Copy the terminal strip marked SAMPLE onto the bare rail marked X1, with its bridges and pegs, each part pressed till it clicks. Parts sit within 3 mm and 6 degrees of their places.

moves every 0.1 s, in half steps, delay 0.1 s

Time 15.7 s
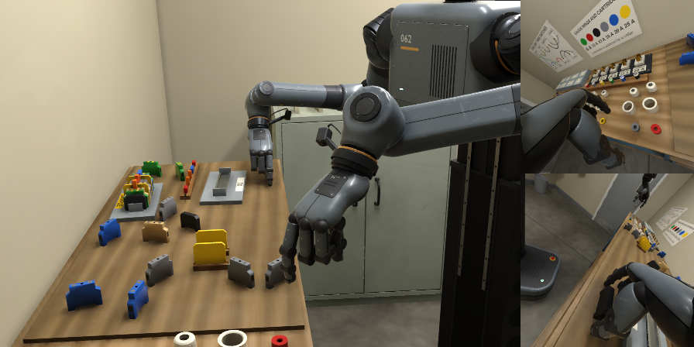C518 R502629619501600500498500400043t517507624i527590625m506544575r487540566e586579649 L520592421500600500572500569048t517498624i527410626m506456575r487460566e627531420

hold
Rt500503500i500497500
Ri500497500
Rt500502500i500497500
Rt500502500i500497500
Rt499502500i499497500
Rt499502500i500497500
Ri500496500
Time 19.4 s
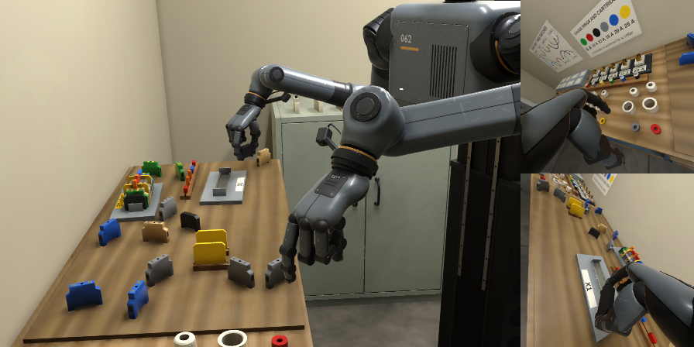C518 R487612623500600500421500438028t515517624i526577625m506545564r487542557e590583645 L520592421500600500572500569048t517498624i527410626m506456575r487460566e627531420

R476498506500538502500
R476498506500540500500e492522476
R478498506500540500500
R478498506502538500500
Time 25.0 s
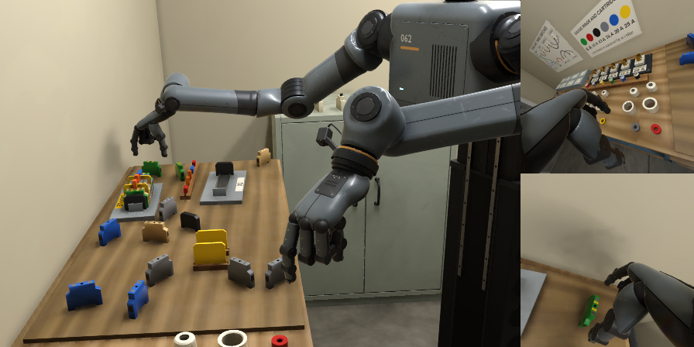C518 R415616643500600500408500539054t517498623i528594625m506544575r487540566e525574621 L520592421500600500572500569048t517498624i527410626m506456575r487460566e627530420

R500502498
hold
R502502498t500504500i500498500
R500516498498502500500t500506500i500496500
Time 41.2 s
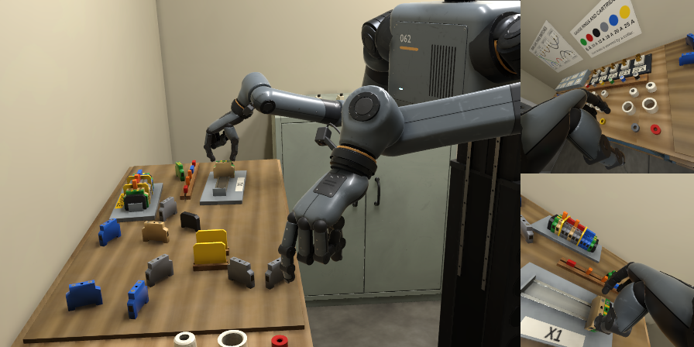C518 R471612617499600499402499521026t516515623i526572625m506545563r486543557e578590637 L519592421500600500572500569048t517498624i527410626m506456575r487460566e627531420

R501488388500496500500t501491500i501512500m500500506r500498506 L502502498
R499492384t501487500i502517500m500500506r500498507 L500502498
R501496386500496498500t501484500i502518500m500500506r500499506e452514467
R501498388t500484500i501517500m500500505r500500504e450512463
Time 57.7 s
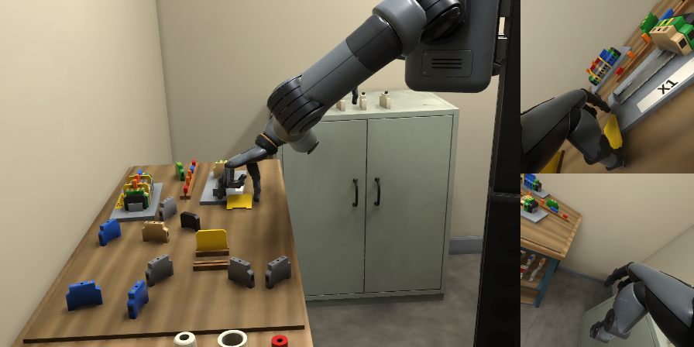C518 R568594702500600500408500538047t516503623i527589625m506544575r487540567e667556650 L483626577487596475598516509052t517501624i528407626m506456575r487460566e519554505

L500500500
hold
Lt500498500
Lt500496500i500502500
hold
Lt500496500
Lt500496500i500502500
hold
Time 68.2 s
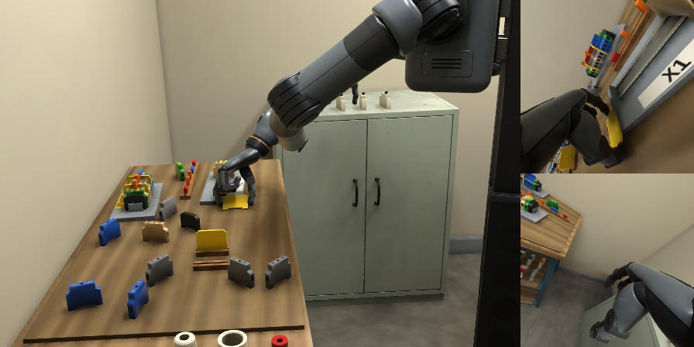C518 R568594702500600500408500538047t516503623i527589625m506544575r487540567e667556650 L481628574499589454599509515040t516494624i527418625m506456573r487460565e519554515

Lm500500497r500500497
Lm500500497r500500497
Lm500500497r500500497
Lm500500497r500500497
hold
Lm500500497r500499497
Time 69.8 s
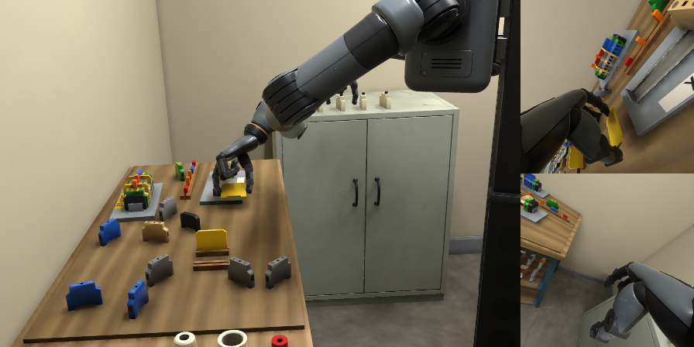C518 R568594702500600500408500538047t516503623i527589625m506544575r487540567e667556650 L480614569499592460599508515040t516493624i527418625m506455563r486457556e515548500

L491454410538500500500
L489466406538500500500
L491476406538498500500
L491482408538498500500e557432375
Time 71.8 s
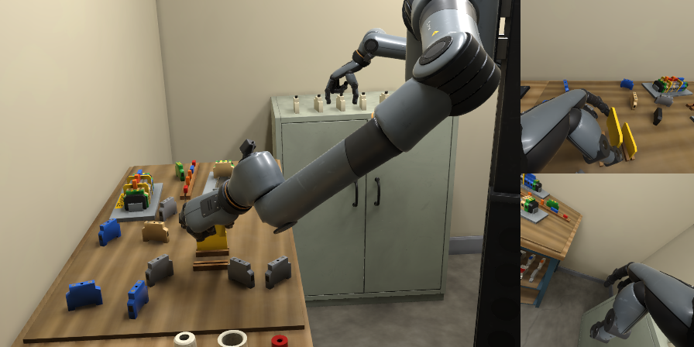C518 R568593701500600500408500538047t516503623i527589625m506544575r487540567e667556650 L471612492496572570599491514040t515493624i527418625m506455563r486457556e572538438

L498548496e506550520
L500532502e500528512
L500514502500498500500e498510506
L500502500
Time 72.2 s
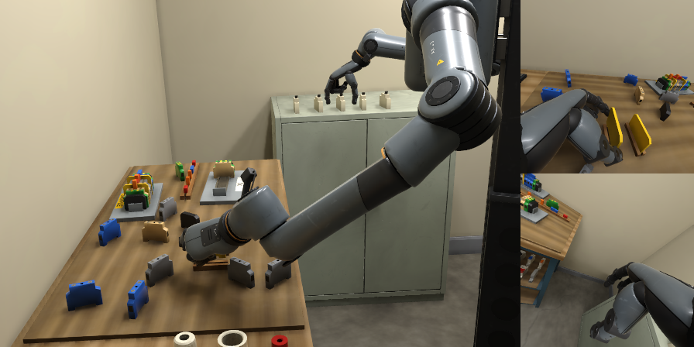C518 R568594702500600500408500538047t516503623i527589625m506544575r487540567e667556650 L471621491496570571599491514040t515493624i527418625m506455563r486457556e573546441

hold
hold
L498502502
L498508504500498502500
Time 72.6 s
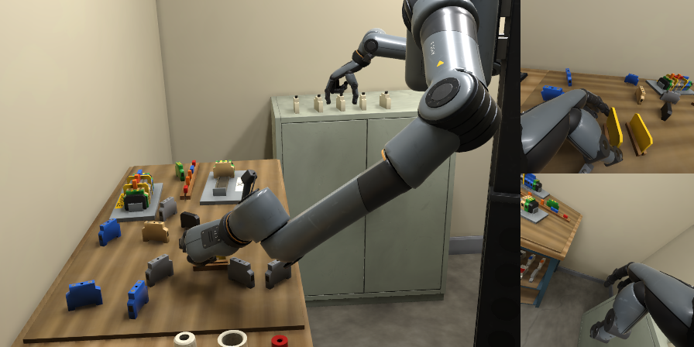C518 R568594702500600500408500538047t516503623i527589625m506544575r487540567e667556650 L471621491496570572598491515040t515493624i527418625m506455563r486457556e573545441

L498512504
L498512502500496502500
L496510502
L498510502
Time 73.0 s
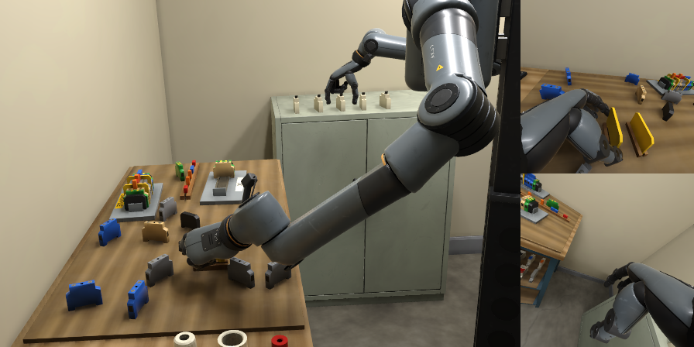C518 R568594702500600500408500538047t516503623i527589625m506544575r487540567e667556650 L470623491493570571598492517040t515493624i527418625m506455563r486457556e573548443

L500508500
L500508500
L500506500
hold
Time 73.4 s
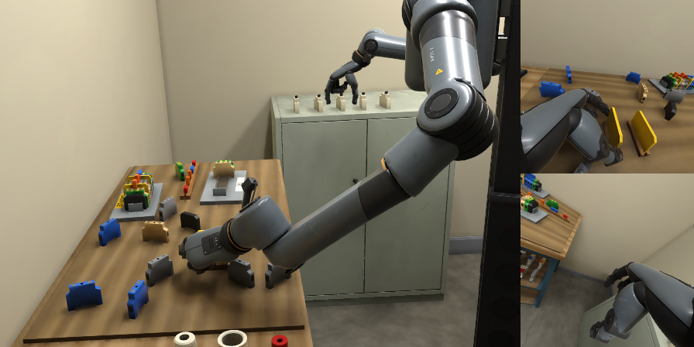C518 R568594702500600500408500538047t516503623i527589625m506544575r487540567e667556650 L470625491493570571598492517040t515493624i527418625m506455563r486457556e573550443

hold
Lt502490499i499509499
L500504500
L500506500
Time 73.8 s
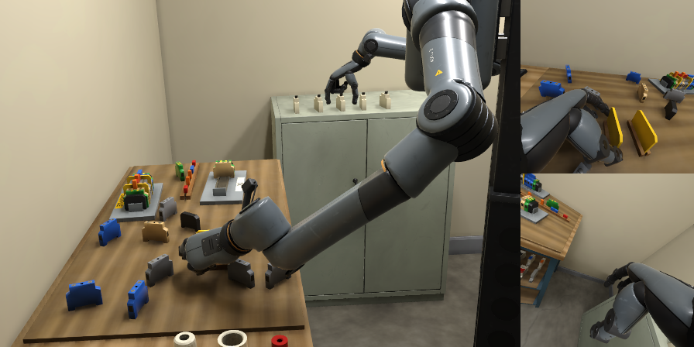C518 R568594702500600500408500538047t516503623i527589625m506544575r487540567e667556650 L470625491493570571598492517040t516493624i527418625m506455563r486457556e573550444

L500508500
L500506500
L500504500
hold
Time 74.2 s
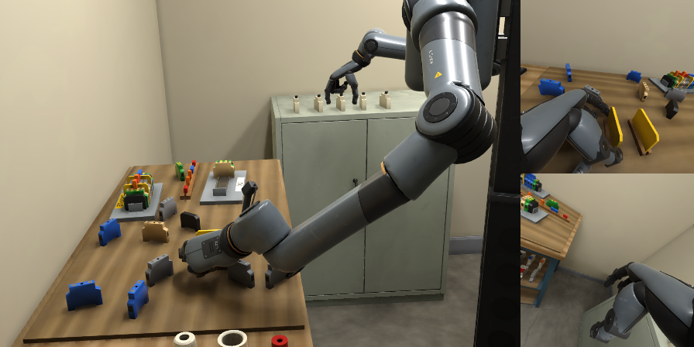C518 R568594702500600500408500538047t516503623i527589625m506544575r487540567e667556650 L470627491493570571598492517040t516493623i527418625m506455563r486457556e573551444

hold
Lt501493500i500507499
Lt500498500i500502500
Lt500501500i500499500
Lt500501500i500499500
Lt500502500i500498500
Lt500502500i500498500
L500500500t500505500i501493500m500500502r500501502
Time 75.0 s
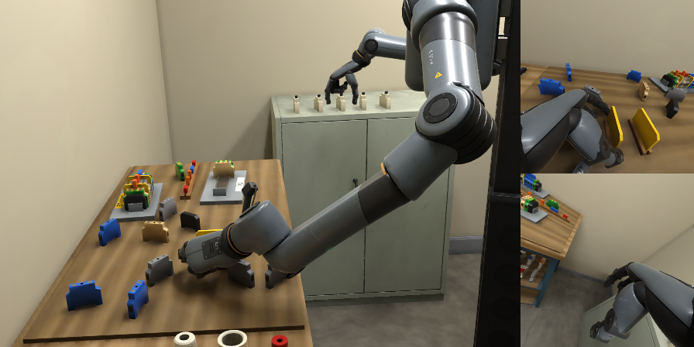C518 R568594702500600500408500538047t516503623i527589625m506544575r487540567e667556650 L470627491493570571598492517043t516495623i527415625m506455563r486457556e573551444

Lt500508500i501490500m500501506r500501505
Lt501506500m500500506r500501505
Lm500500506r500501505
Lt500501500m500500506r500501505
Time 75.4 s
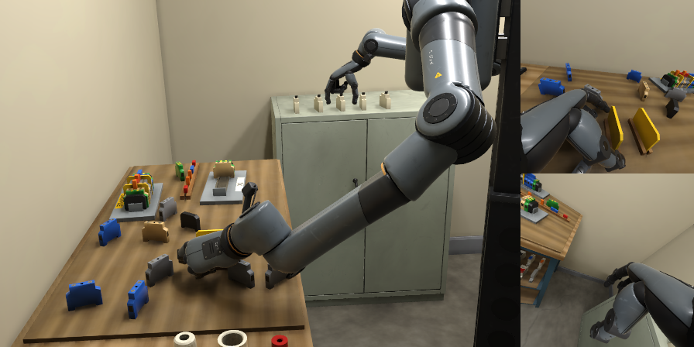C518 R568594702500600500408500538047t516503623i527589625m506544575r487540567e667556650 L470627491493570571598492517055t517502623i528406625m506456568r487459561e573551444

Lr500501505
Lm500501504
hold
L500498498m500500501
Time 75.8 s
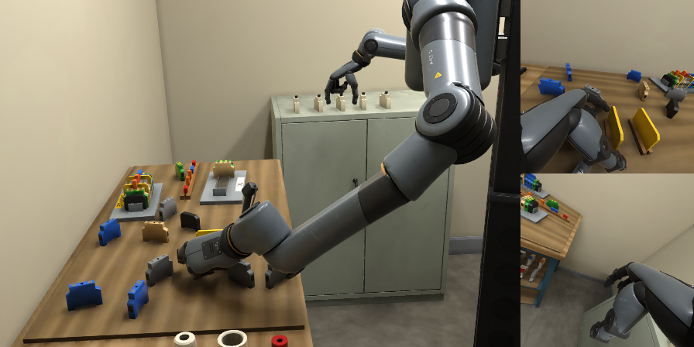C518 R568594702500600500408500538047t516503623i527589625m506544575r487540567e667556650 L470627491493570571598492517055t517503623i528405625m506456574r487460566e573551444

L500490490
L502480482
L504472480
L502466482
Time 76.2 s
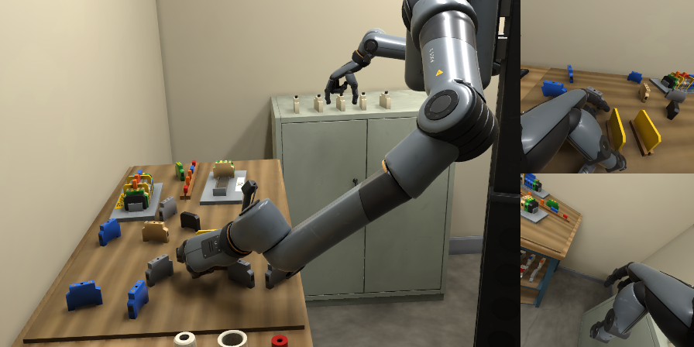C518 R568594702500600500408500538047t516503623i527589625m506544575r487540567e667556650 L470624489493570571598492517055t517503623i528405625m506456575r487460567e574548442

L500454488502500500500
L500444492
L502446494
L500454496
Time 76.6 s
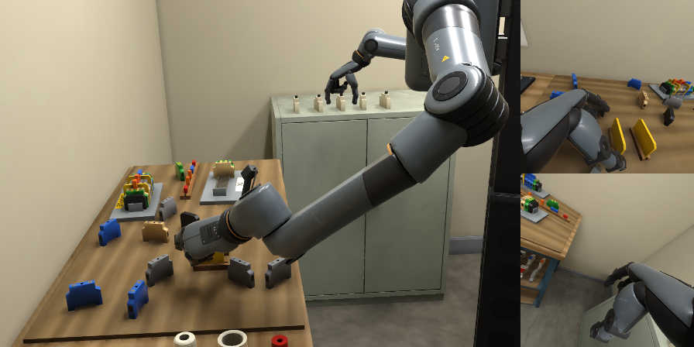C518 R568594702500600500408500538047t516503623i527589625m506544575r487540567e667556650 L471614486493569572598492517055t517503623i528405625m506456575r487460567e575539438

L500472498
hold
hold
hold
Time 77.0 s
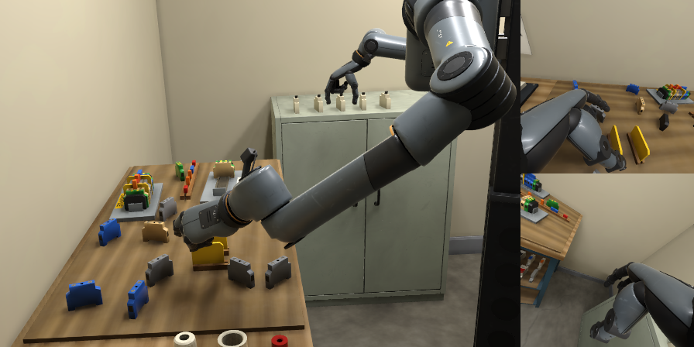C518 R568594702500600500408500538047t516503623i527589625m506544575r487540567e667556650 L471609486493569572598492517055t517503623i528405625m506456575r487460567e575536437

L500484500
L500464500
L500452500
L500448500
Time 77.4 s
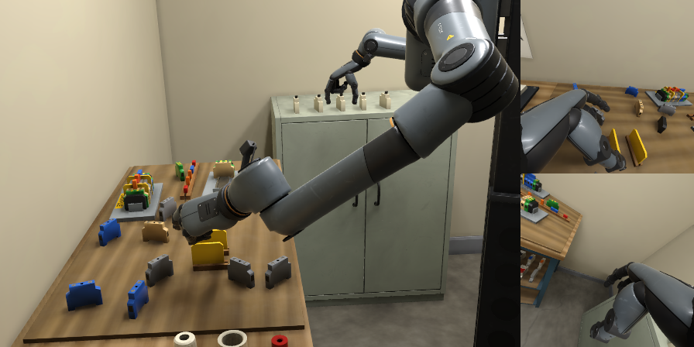C518 R568594702500600500408500538047t516503623i527589625m506544575r487540567e667556650 L471603486493569572598492517055t517503623i528405625m506456575r487460567e576531436

L500454500
L500466500
L500482500
hold
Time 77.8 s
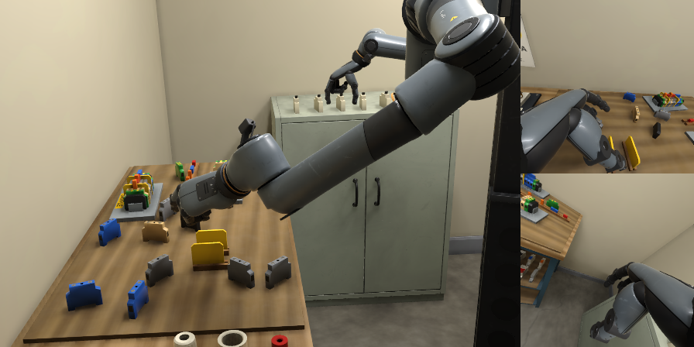C518 R568594702500600500408500538047t516503623i527589625m506544575r487540567e667556650 L471595486493569572598492517055t517503623i528405625m506456575r487460567e576525434

hold
hold
L498500500
L494498502498498506500
L484494506496496512500e502512502
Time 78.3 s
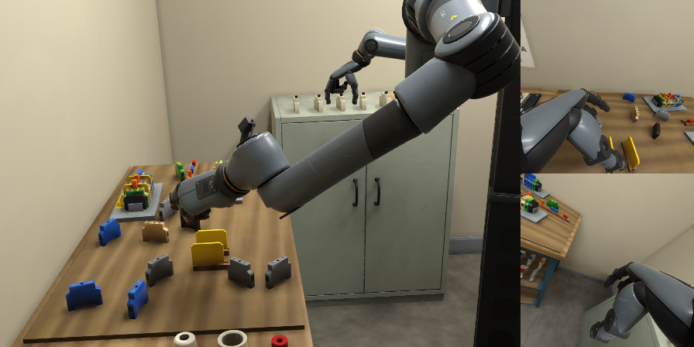C518 R568594702500600500408500538047t516503623i527589625m506544575r487540567e667556650 L470595486492569571598494518055t517503623i528405625m506456575r487460567e576525434

L474490512494494520500e504522504
L466488516490492526500e508534506
L460486520486486530500
L458486520482482530500
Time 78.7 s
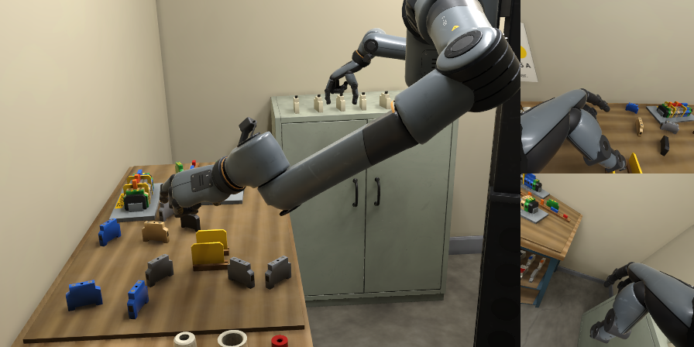C518 R568594702500600500408500538047t516503623i527589625m506544575r487540567e667556650 L463593488475572565596512524055t517503623i528405625m506456575r487460567e577532436

L458484520478480528500e508566522
L462484520472478522500e506574530
L470490516468476512500e504576534
L482494508466476502500e500570538
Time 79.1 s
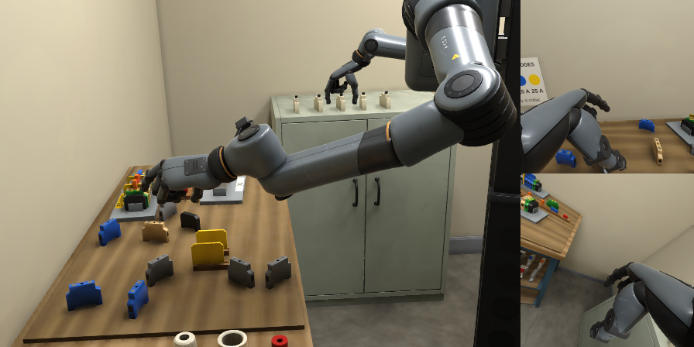C518 R568594702500600500408500538047t516503623i527589625m506544575r487540567e667556650 L454590491455577545589532534055t517503623i528405625m506456575r487460567e578547441

L494500498464480492500e500564538
L508504492464486482500e498556538
L522510492464494472500e498550536
L534514496468500466500e496542534
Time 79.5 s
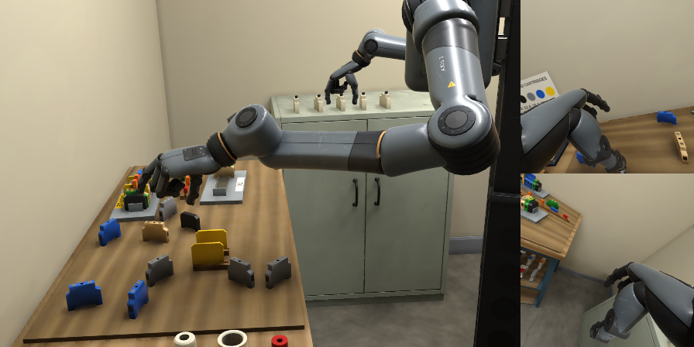C518 R568594702500600500408500538047t516503623i527589625m506544575r487540567e667556650 L456592490463591519589529535055t517503623i528405625m506456575r487460567e578559449

L540516500472506464500e496536532
L544514506476512466500e496530530
L544510512480518468500e496526528
L540508512486518472500e496522522
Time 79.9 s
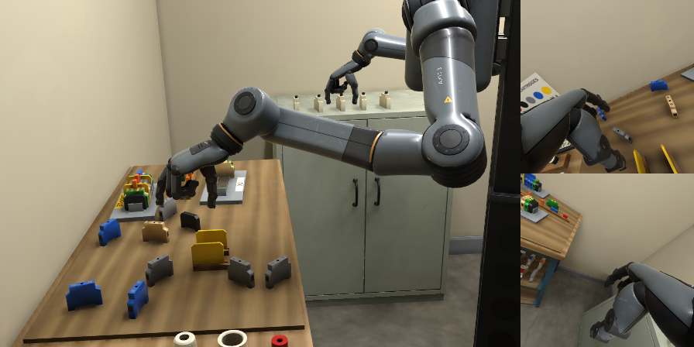C518 R568594702500600500408500538047t516503623i527589625m506544575r487540567e667556650 L466595491488599505597511523055t517503623i528405625m506456575r487460567e577566456

L532506510490514478500e496516518
L522502508494510486500e496510512
L510500504496506492500e498504506
L504500500e498502502
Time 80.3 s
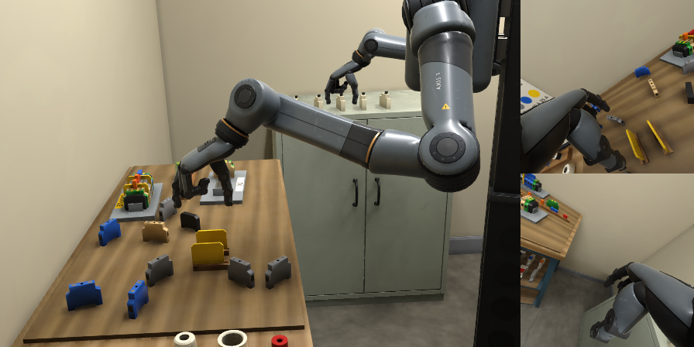C518 R568594702500600500408500538047t516503623i527589625m506544575r487540567e667556650 L472596492500600500599500515055t517503623i528405625m506456575r487460567e577569459

hold
hold
hold
L498518500t500503500i500496500
L498540502t500505500i500495500
